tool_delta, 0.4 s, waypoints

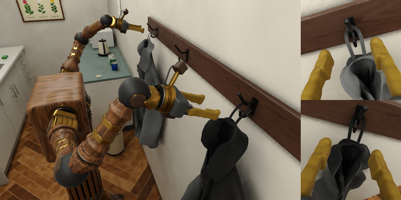R 148 311 435, 89 38 27, 30 0 -96, 60. L -65 311 1270, 92 28 27, 28 0 -96, 60. Camera 2003, 0 55 83, 100 0 0

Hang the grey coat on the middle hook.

R500500500500500500500 L475505571498495501500
